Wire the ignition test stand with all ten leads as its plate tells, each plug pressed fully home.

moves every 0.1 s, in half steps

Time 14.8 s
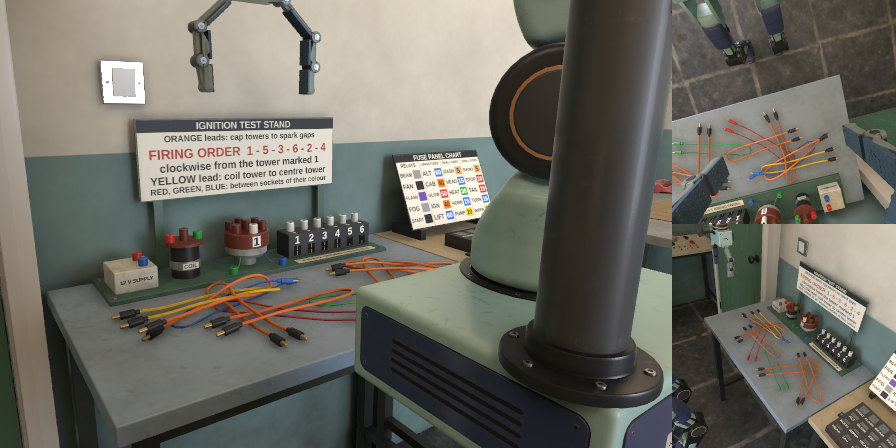C514 R473503436500600501419500441138e536416376

hold
R500502500
R500510500e500510500
R500522500e500522500
R500532500e500534500
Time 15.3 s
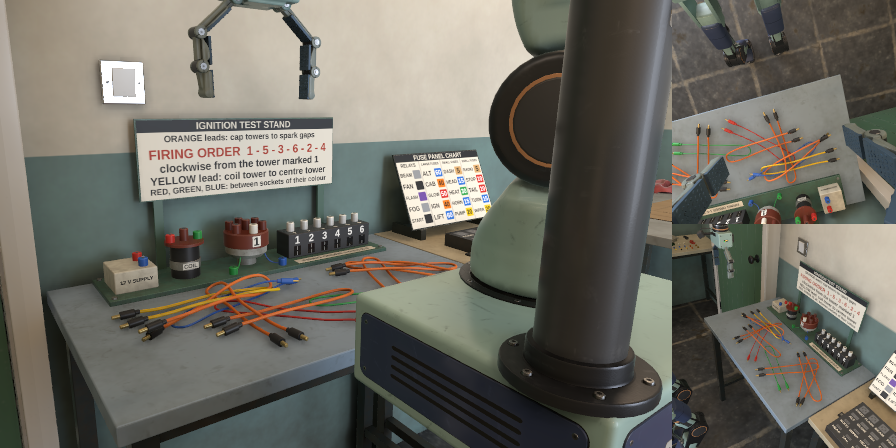C514 R473505436500600501419500441138e536419376

R500538500e500540500
R500546500e500542500
R500552500e498542502
R500548500e498542500
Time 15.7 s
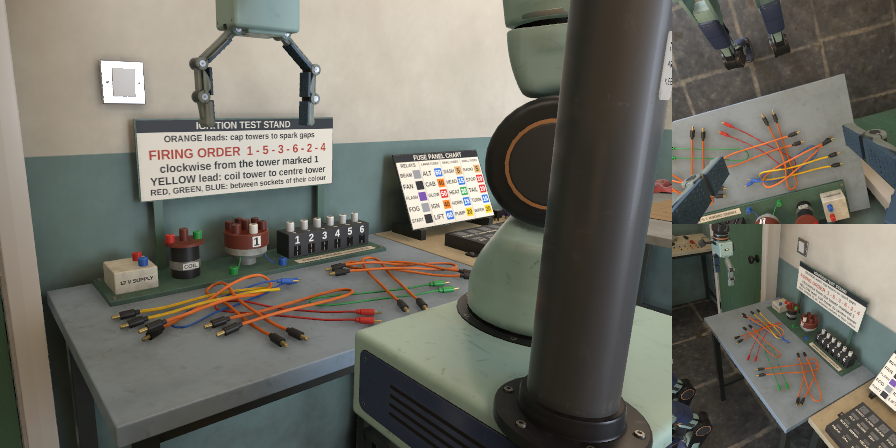C514 R473515436500600501419500441138e536427376

R500542500e500542500
R500540500e502542500
R500542500e500542500
R500542500e500542500
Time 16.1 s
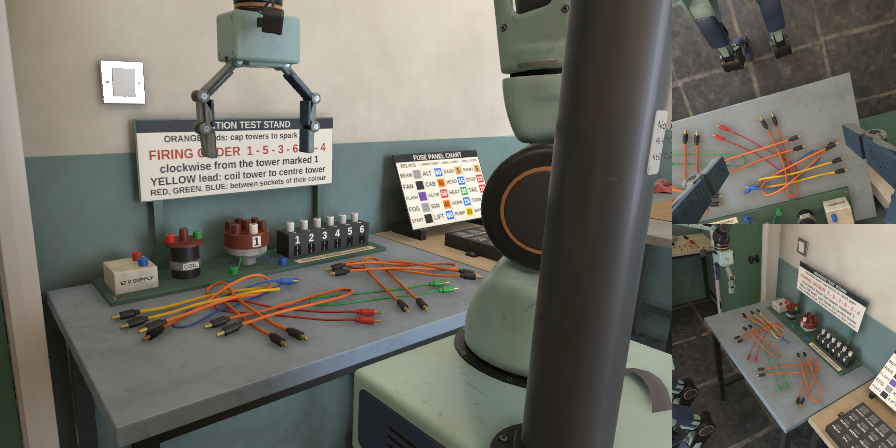C514 R473524436500600501419500441138e536437376

R500542500e500540500
R502542500e500540500
R500538500e500540500
R498538500e500540500
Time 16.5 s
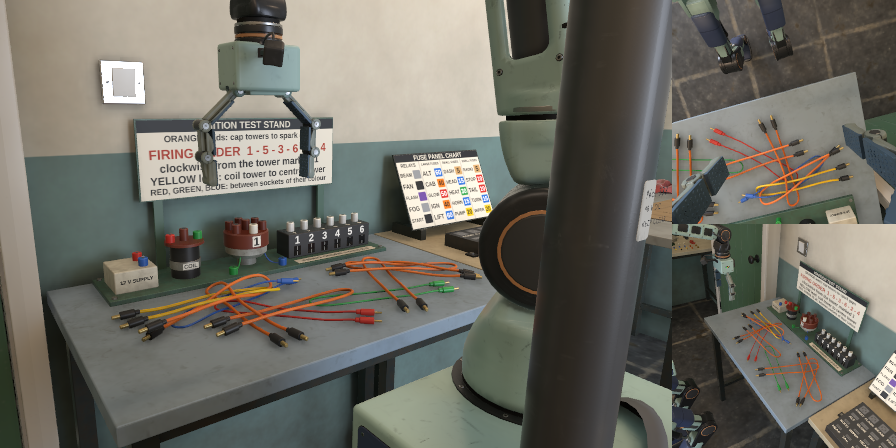C514 R473533436500600501419500441138e536445376

R500538500e500542500
R500540500e500542500
R500542500e500542500
R500542500e500542500
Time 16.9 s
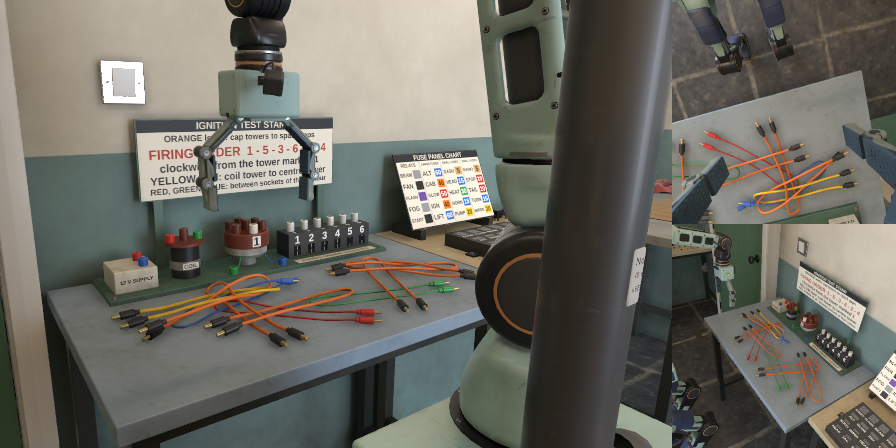C514 R473542436500600501419500441138e536454376

R500542500e500542500
R500540500e500542500
R500542500e500542500
R500542500e500542500
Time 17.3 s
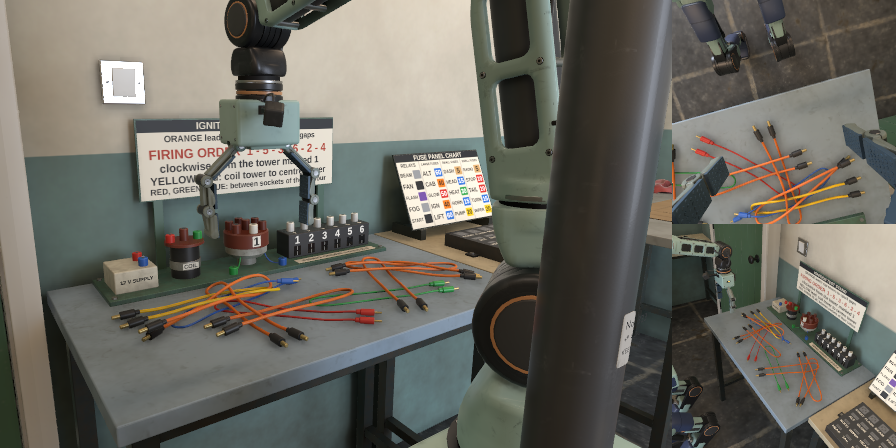C514 R473551436500600501419500441138e536464376

R500536500e502540500
R500528500e502540498
R500518500e502528498
hold
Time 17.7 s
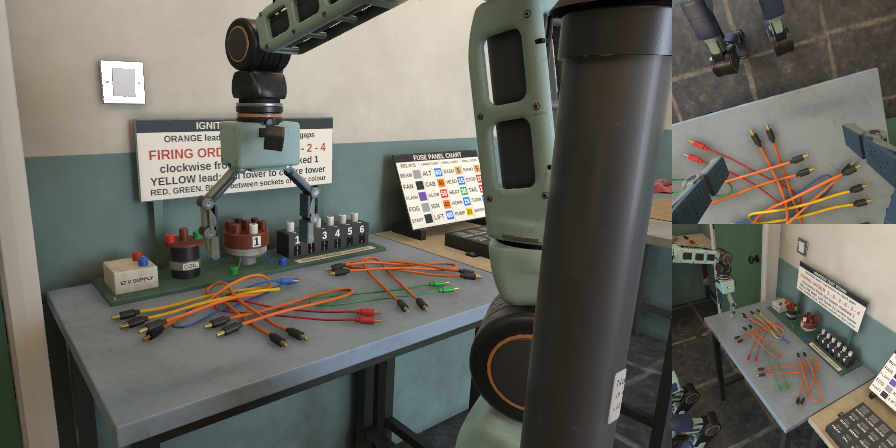C514 R473558436500600501419500441138e536472376

hold
hold
hold
hold
hold
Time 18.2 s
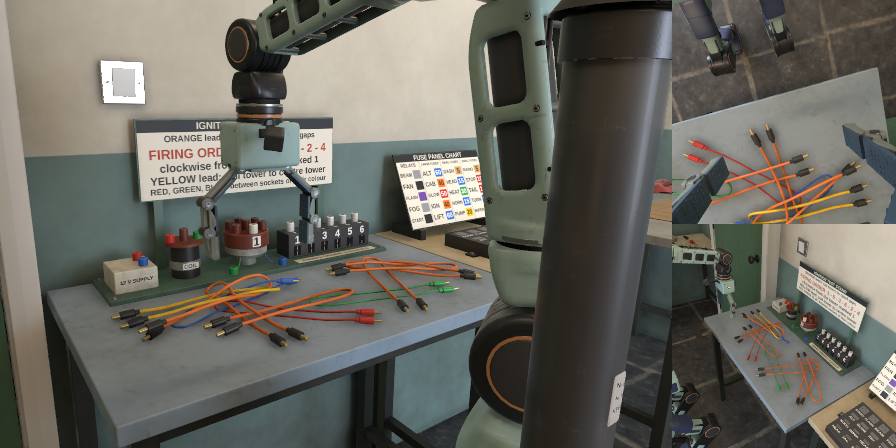C514 R473558436500600501419500441138e536472376

B503496500
B507490500
B512483500
B516477500
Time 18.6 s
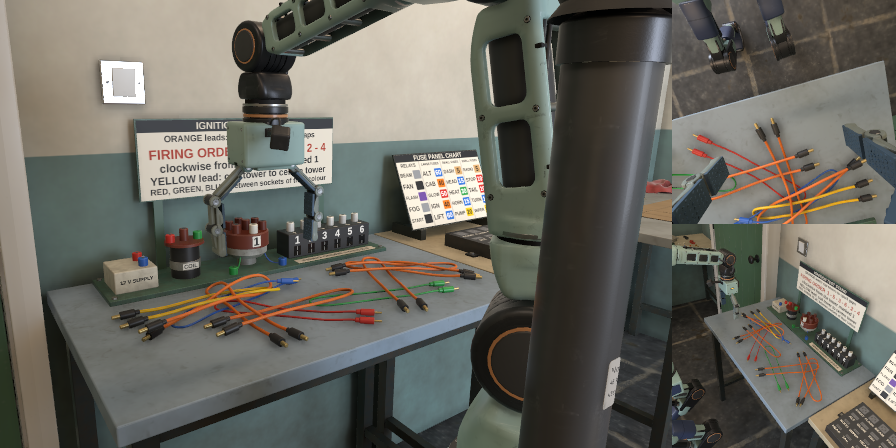C514 R475558441500600501419500441138e537472380

B519472500
B521468500
B523466500
B524466500
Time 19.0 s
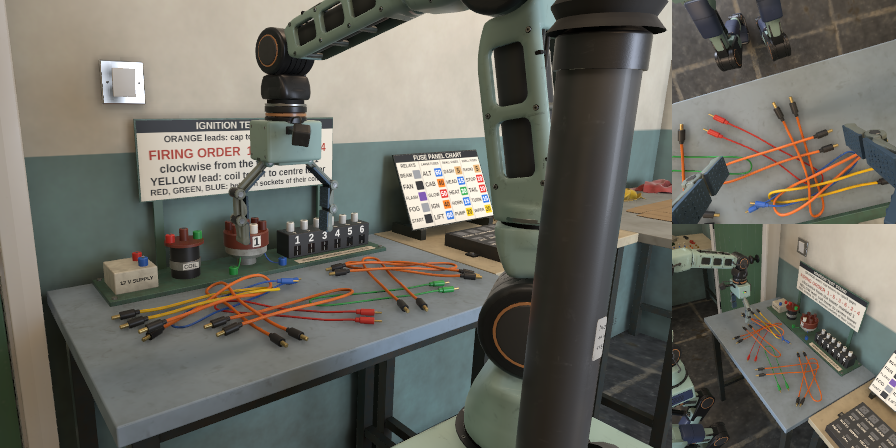C514 R480558457500600501419500441138e543472395

B523467500
B520471501
B517476501
B513481500
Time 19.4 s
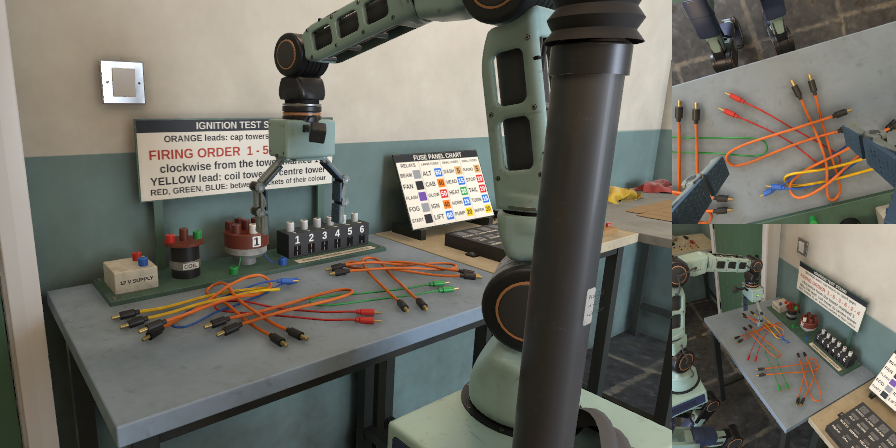C514 R485558471500600501419500441138e548472410

B508487500
B504494500
R500500498
hold
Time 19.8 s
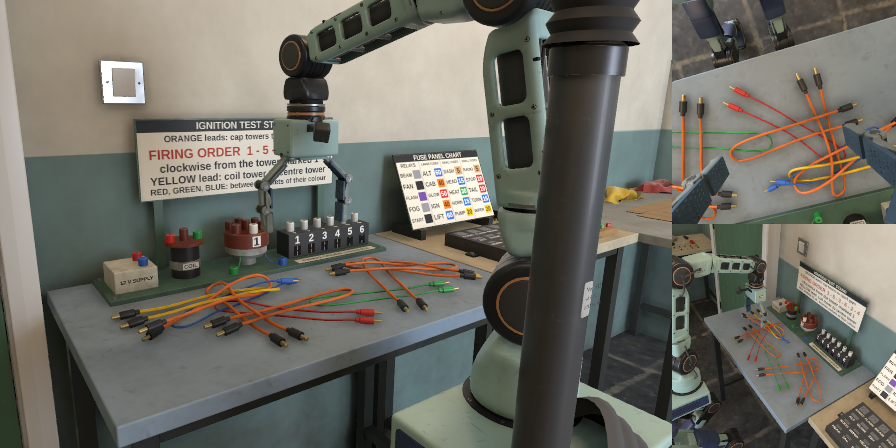C514 R486558474500600501419500441138e550472414

hold
hold
R507500519498514504460
R513500539497530508460
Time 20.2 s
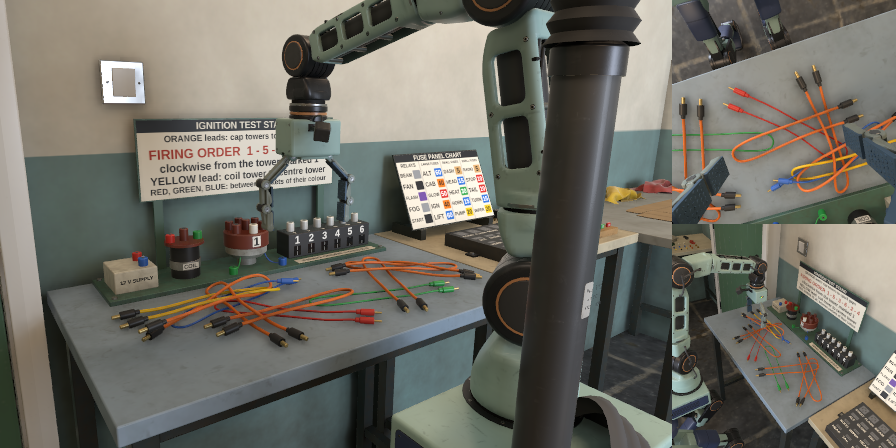C514 R487558476498600500415498447138e549472414

R521502560495544510460
R526504572493556511500
R531508585489564513500
R533510589489566513500
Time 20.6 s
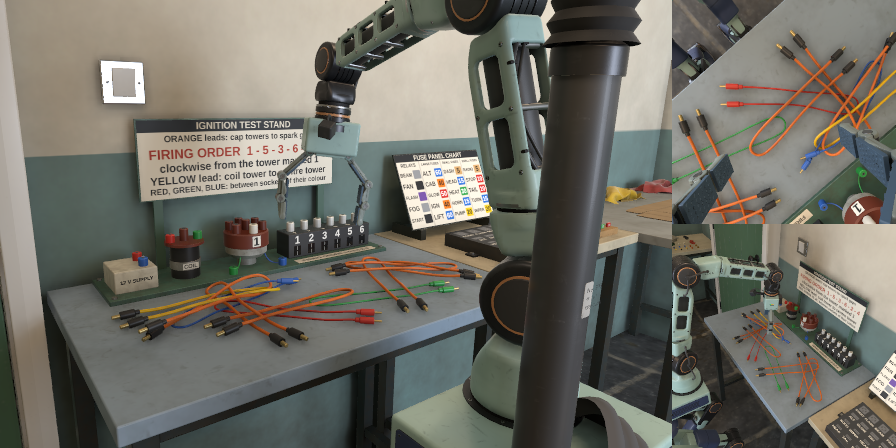C514 R493559493488599496402488487124e546473420

R533514589487566513460
R533516591485566513460
R533522593483566513460
R531526591481566511460
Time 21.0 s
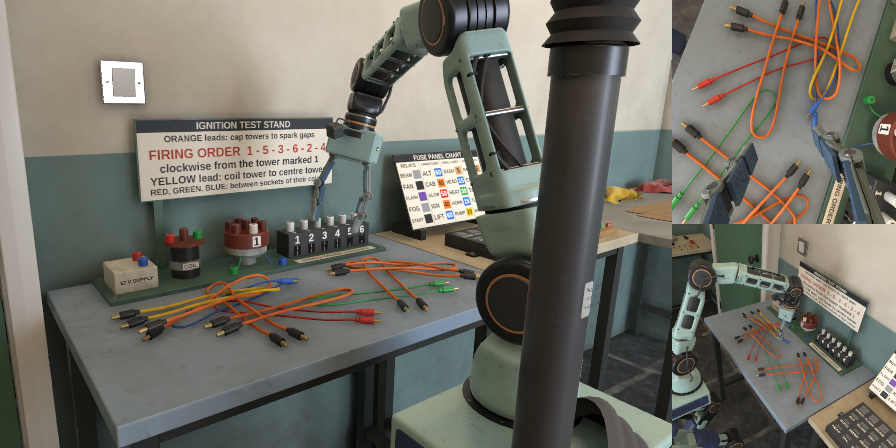C514 R501563512476597492409481538067e539477432

R531530589477564510460
R533534591475566510464
R533540591475564508500
R531540589475562508500
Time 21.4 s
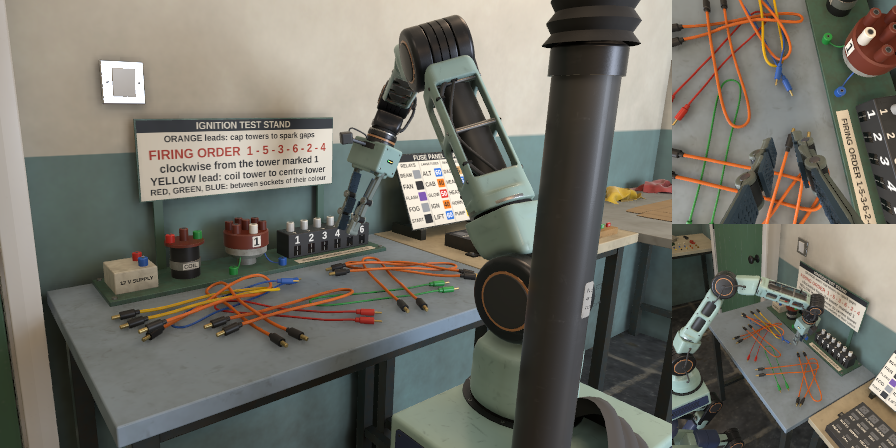C514 R508571532465593488440487579024e535487451

R528540578475554508500
R525536564477544506500
R516528547484532503500
R510518531490522501500
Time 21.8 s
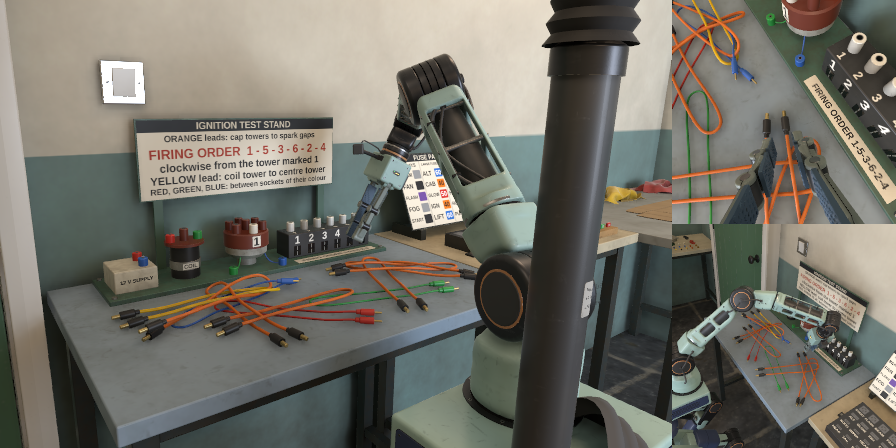C514 R513578545458589485467499594024e537500467

R505508514496512502500
hold
hold
hold
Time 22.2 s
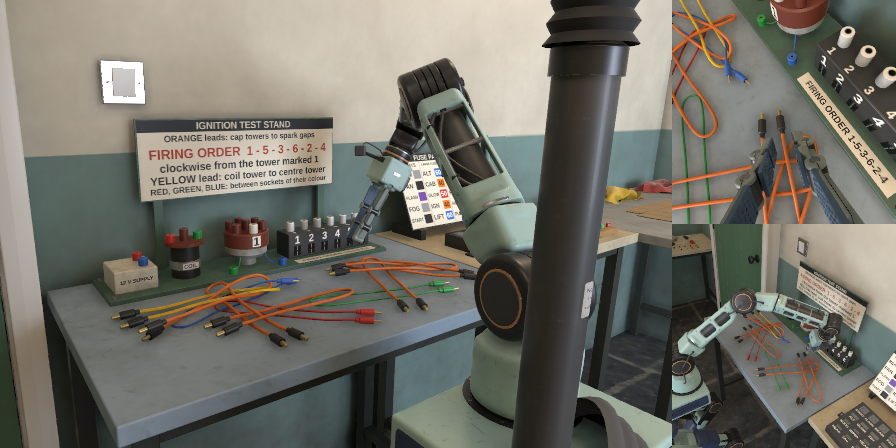C514 R513578546456589486470500595024e537501469

hold
R487514493502502496497
R473528488503504492500
R461540483503504490497
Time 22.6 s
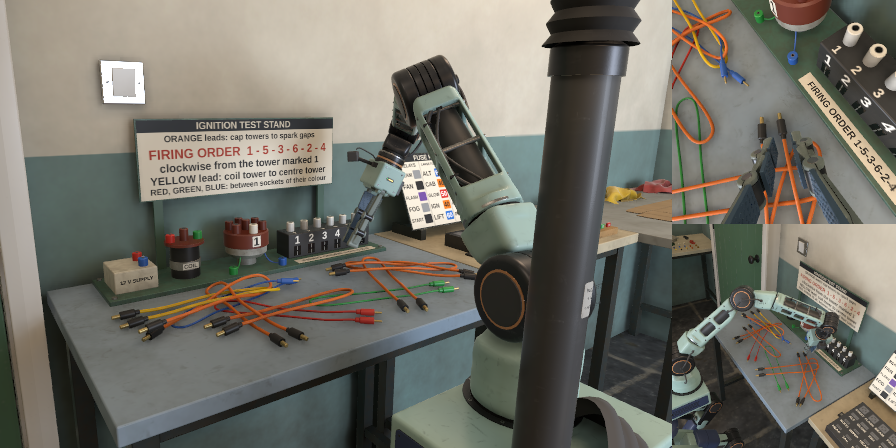C514 R509582544459591488472500596021e535500467

R463544485503506490500
R471544488e469502488
R485540493502502496500e478508496
R494536498e488508501
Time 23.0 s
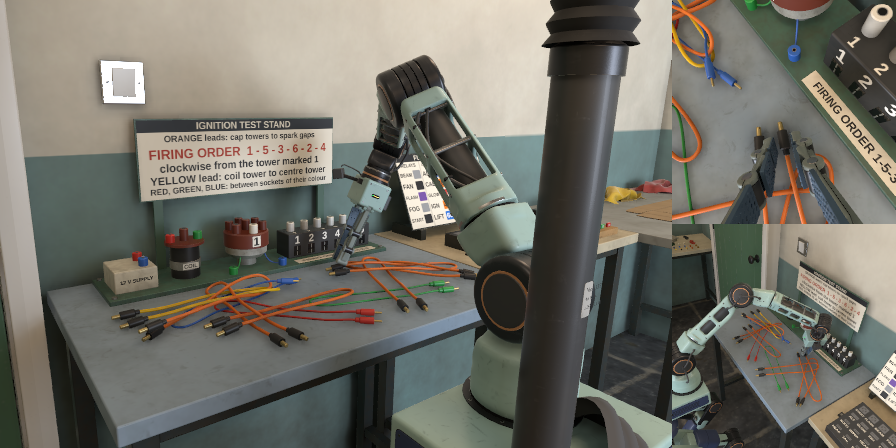C514 R504592542463592490474500597021e529500464

R496528500
R498516500
hold
hold
R500500500500500500479
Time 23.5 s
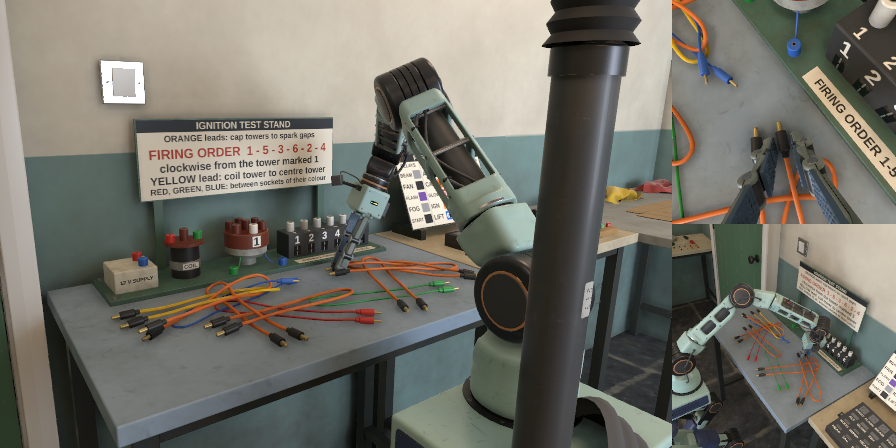C514 R504595542463592490474500597021e528501465

hold
hold
hold
hold
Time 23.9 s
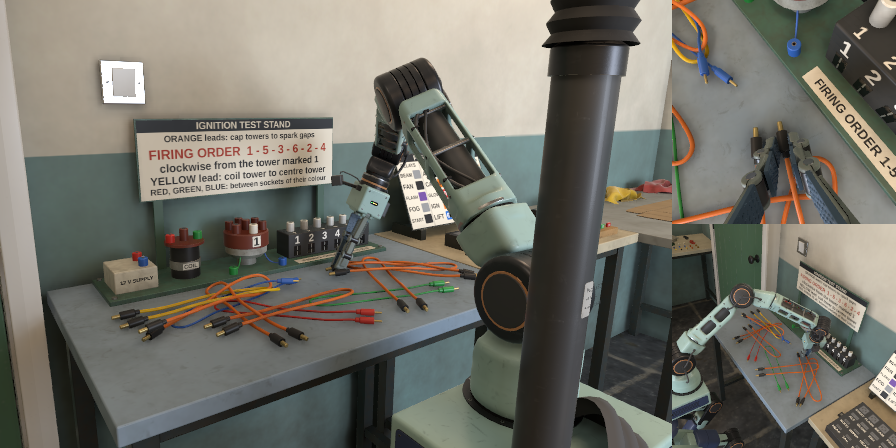C514 R504595542463592490474500597014e528501465

hold
hold
hold
R490484497
R476470494
